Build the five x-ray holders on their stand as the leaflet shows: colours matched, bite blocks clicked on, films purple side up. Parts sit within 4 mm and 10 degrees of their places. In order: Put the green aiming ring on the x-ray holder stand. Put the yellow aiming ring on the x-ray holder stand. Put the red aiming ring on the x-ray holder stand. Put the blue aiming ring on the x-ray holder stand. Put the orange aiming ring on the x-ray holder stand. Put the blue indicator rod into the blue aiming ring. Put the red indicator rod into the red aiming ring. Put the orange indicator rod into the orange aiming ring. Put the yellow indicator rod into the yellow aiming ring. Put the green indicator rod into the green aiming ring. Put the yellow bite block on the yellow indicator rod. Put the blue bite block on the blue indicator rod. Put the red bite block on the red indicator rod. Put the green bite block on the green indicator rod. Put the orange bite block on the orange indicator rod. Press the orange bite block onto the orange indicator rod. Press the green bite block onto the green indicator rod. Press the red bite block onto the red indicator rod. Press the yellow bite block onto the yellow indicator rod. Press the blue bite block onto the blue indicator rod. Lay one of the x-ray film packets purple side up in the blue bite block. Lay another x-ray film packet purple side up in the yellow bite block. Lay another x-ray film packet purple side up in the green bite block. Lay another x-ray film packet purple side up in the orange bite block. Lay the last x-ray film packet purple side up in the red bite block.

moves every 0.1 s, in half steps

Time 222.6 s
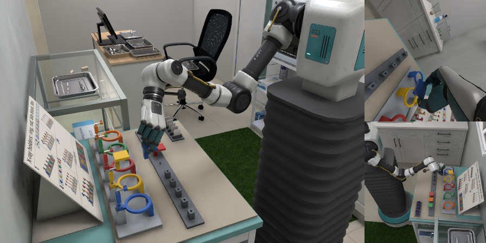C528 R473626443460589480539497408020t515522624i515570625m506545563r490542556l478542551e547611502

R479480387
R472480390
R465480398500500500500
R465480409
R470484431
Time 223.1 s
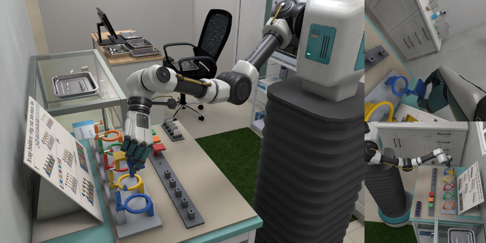C528 R466622417460590481539497408020t515522624i515570625m506545563r490542556l478542551e541593483

R479488454
R490492479
R497494493
hold
hold
Rt500515497r500501500
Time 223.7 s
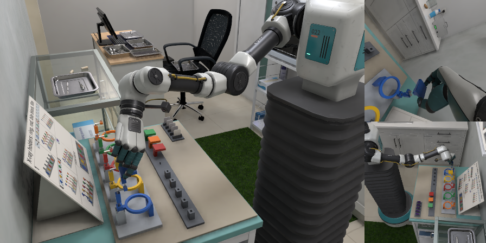C528 R463621410460589480539497408020t515522624i515570625m506545563r490542556l478542551e538585480

hold
hold
R504504500
R503510502
R503516502
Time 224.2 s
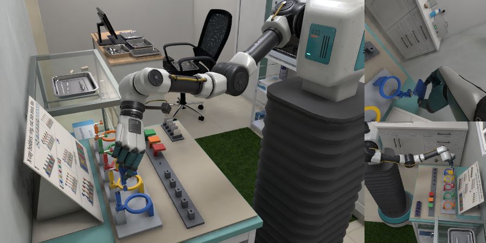C528 R463622411460589480539497408020t514522624i515570625m506545563r490543556l478542551e538585480

R504516500
R504514500
R504516500
hold
R504514500
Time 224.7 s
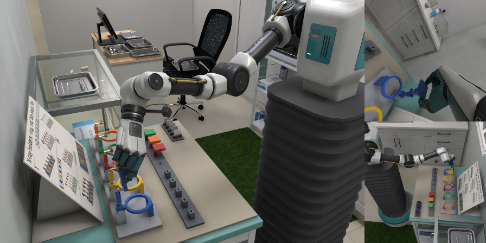C528 R463625411459589480539497408020t512523624i515570625m506545563r490543556l478542551e538586480

Rt505514497
Rt503511498i502489498
Rt501505499i501494499
Rt499500500i500499500
Rt498499500i499500500l500499501
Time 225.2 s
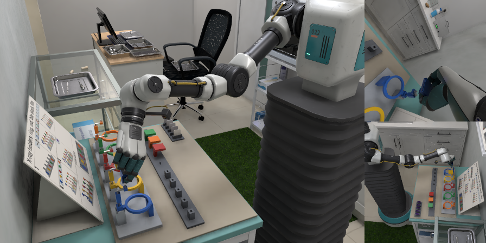C528 R463626411460589480539497408007t515531623i516561624m506545563r490543556l478542551e539587481

Rt499501500i500499500m500500501r500499501l501499501
R503494499l501499502
R503486499m500500502r500499501
R503476499i500497500
R503470499
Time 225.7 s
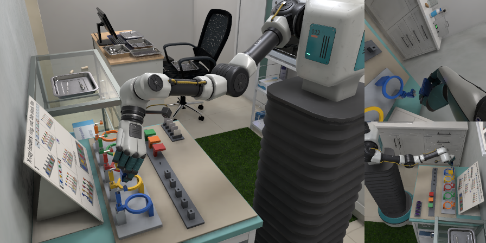C528 R463625411460589480539497408008t514530623i516562624m506544565r490542557l479541552e539586480

R503470499
R503480499t500503500i500496499
hold
hold
Ri501496499
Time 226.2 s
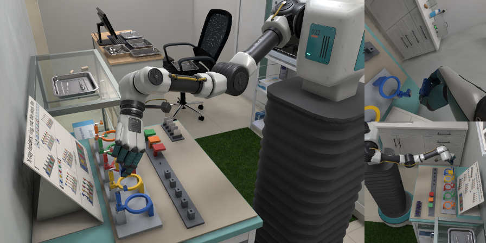C528 R463621411460589480539497408008t514530624i516561624m506544565r490542557l479541552e538585480

Rt500504499
hold
hold
hold
hold
R506496502
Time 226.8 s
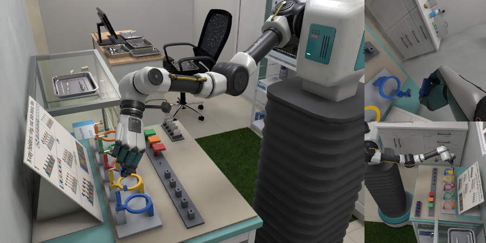C528 R463621411460589480539497408008t514530623i516561624m506544565r490542557l479541552e538585480

hold
hold
hold
R503504499501502498500
R501512498500504496500
R501518498500508493500
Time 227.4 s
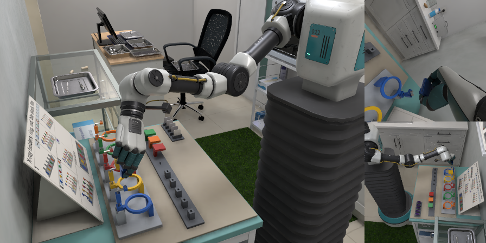C528 R463622411460590481538497407008t514530623i516561624m506544565r490542557l479541552e538585480

R503518499499510490500
R503516499499508490500t499503500i500495499
R503512499500506493500
R503506499
hold
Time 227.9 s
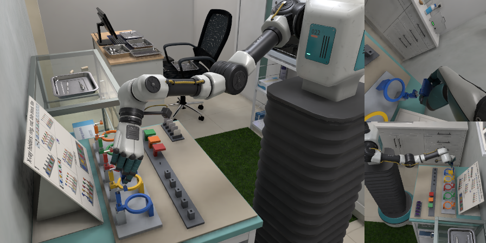C528 R463627411466592483531494405009t513529624i516561625m506544565r490542557l479541552e537584480

hold
hold
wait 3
R503502499501502498500
R503508499503504499500
R503512499
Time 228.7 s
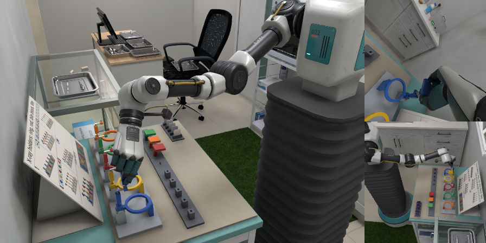C528 R463628411466593484530495405009t513529624i516561625m506544565r490542557l479541552e537584480

R504514498
R503512499
R504510500
R504504500
R504502500
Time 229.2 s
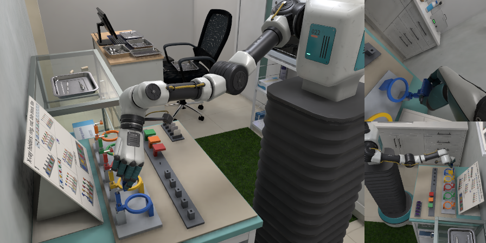C528 R463631411466593484530495405008t513529624i516561625m506544565r490542557l479541552e538584480

R503498499
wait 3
Rt500502500i500498500
Rt500499500i500500501
Rt500498500i500502500
Rt500496500i500503500
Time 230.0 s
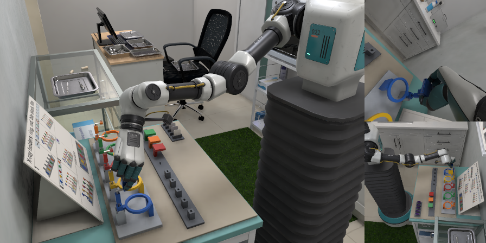C528 R463632411466593485530495405011t512528624i516562625m506544565r490542557l479541552e538584480

Rt501490500i500511500m500500502r500500502l500500502
Rt502490500i500513500l500499504
Rm500498505r500497504
Ri499505500m500500506r500497504l500500503
Rt501499500m500500506l500500502
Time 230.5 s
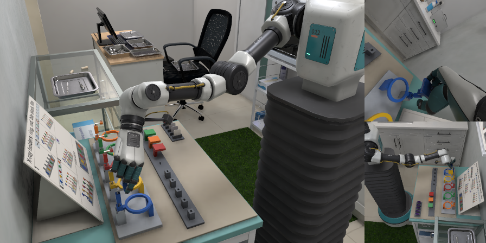C528 R463632411466593485530495405027t514517624i515576625m506543570r490539562l478540557e538584480

Rr500500502
Rr500500502l500500501
Rm500500501l501500501
Rr500501502
hold
Rl500499501
R504494500
R504478500
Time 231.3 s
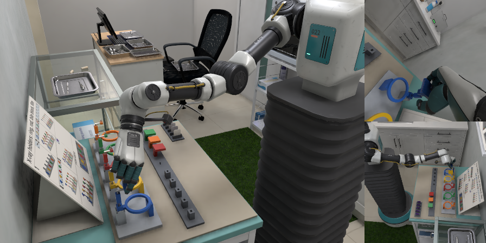C528 R463632411466593484530495405029t515517624i515577625m506544574r490540566l479539559e538584480

R507460504
R518444516499500502500
R532438532498498503500
R542444553500498504500
R543456577500498504500
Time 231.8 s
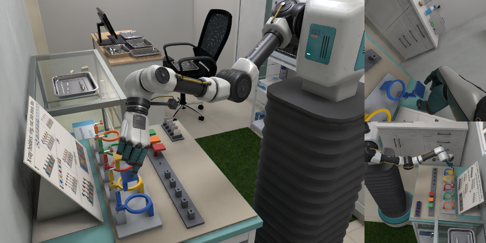C528 R467620416464592483531495405029t515517624i515577625m506544574r490540566l479539559e542593482

R540478598500498504500
R532500610501496506500
R525518613501496506500
R520534614500496504500
R515542611500496504500
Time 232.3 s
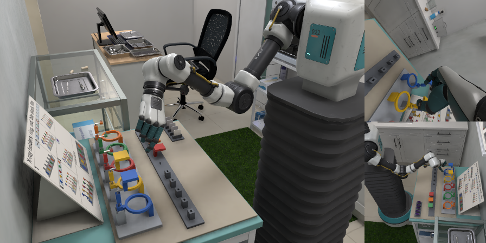C528 R474620442460590482533496406029t515517624i515577625m506544574r490540566l479539559e548611500

R511548609500496504500
R510552608501498506500
R508556607501498506500
R506558603500496504500
R502560601498496506500
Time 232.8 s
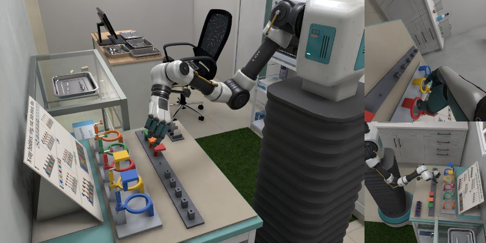C528 R476634469456588481536497407029t515517624i515577625m506544574r490540566l479539559e552619531

R502562598498498506500
R502560594498498506500
R504550580500498504500
R503536559500498504500
R502520534
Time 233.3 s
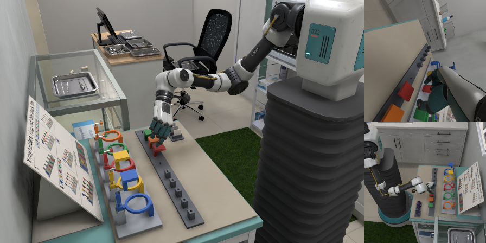C528 R476647488453586479538498407029t515517624i515577625m506544574r490540566l479539559e556616557

R502508515
hold
hold
hold
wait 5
R499498497
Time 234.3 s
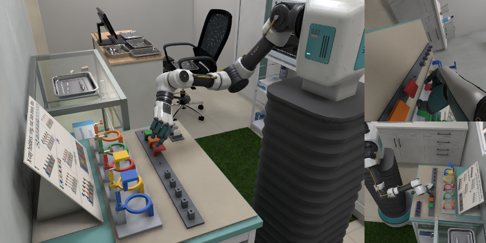C528 R476649492452585479538498407029t515517624i515577625m506544574r490540566l479539559e556615560

hold
hold
hold
R506512499500500504500
R509528501497498508500
R509538501
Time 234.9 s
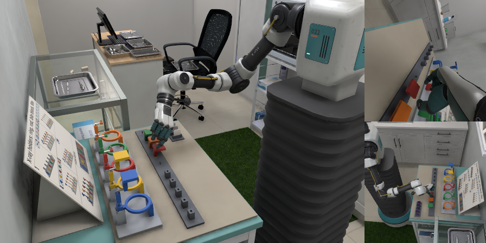C528 R476651492451584478538498408029t515517624i515577625m506544574r490540566l479539559e558616560

R504532500
R501520498
hold
hold
Rt500505500i500495500
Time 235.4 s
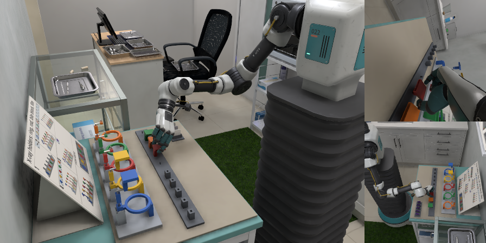C528 R476656492450583477539498408029t515517624i515577625m506544574r490540566l479539559e560618559

hold
Ri500495500
Rt500504500i500495500
Rt500499500i500495500
Rt500502500i500497500
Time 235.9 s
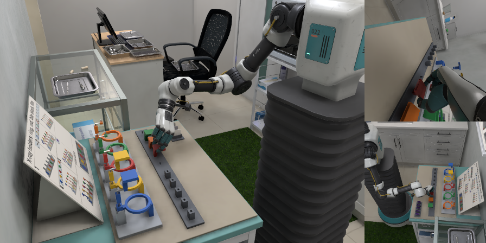C528 R476656492450583477539498408022t515521624i515571626m506544574r490540566l479539559e560617559

Rt501508498i501492498m500500498r500501498l500500498
Rt501515497i502488497m500500497r500500497l501500497
Rt501515497i502487497m500500497r500500497
Rt501515497i502486497m500500497r500500497l501501497
Rm500500497r500500497
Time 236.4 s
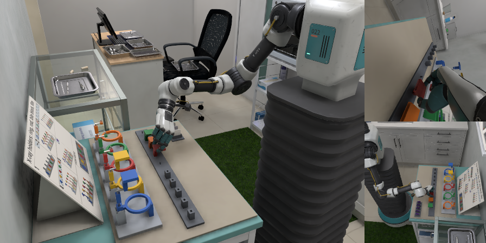C528 R476656492450583477539498408020t515522624i515570625m506544571r490540562l479539556e559617559

R501496498502500497500m500500497r500500497l500500498
R499496497503500492500m500500497r500500497l500500498
R498494496504500490500
R498496496504500490500m500500497r500501497l500501498
R498494496505500492500
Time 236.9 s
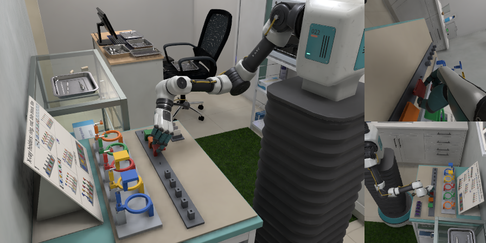C528 R476656492454586479539498408020t515522624i516570625m507544567r491540559l479540553e557617557

R499494497505500492500m500500497
R499488497m500501498r499501499l500501499
R501482498
R503476499
R503472499r500502499
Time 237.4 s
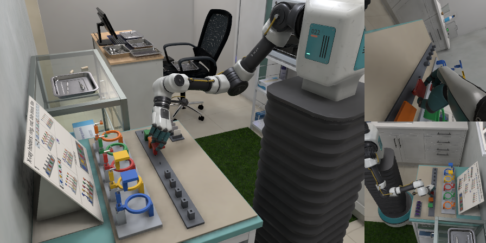C528 R475654491458589481539499408021t515522624i516570625m507545563r490542556l478541551e555617555

R503472499
R501472498
R501482498
hold
hold
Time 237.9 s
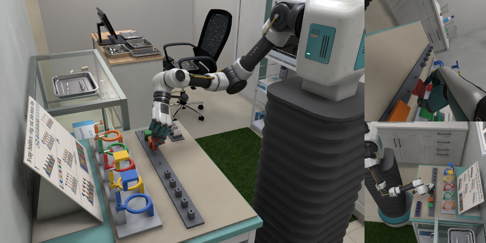C528 R475649491458589481539499408021t515522624i516570625m507545563r490543556l478542551e554615557

R494486491
R484474480
R470456465498500499500
R461446454
R453434444
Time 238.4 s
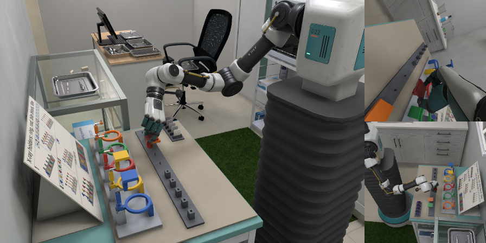C528 R469641485458589480539497408021t515522624i516570625m507545563r490543556l478542551e549615549

R448432441
R445430437497500501500
R444432436
R443436433497500501500
R441442432
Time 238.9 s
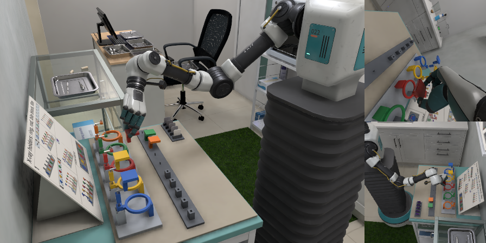C528 R455626469459588478539496408021t515522624i516570625m507545563r490543556l478542551e535607527

R442454435
R447466438
R460480451497500501500
R474490467
R488498485
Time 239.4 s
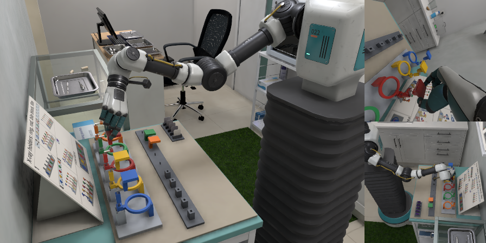C528 R443621457459588477539494408021t515522624i516570625m507545563r490543556l478542551e526592511

Rt502515497
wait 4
R503496499
hold
hold
hold
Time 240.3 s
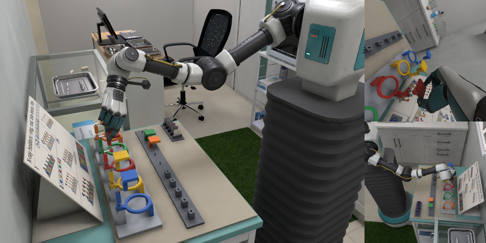C528 R443621457459588477539495408020t516522624i516570625m507545563r490543556l478542551e526591510

hold
R504496500
hold
R503496502
R504494500
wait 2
R506504499502500501500
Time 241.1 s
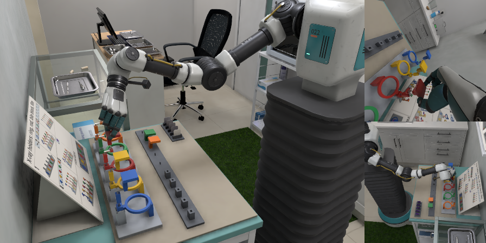C528 R443620457459588477539495408020t516522624i516570625m507545563r490543556l478542551e526592510

R507510500501498503500
R507514500501498503500
R504512500
R504514500
R503514499
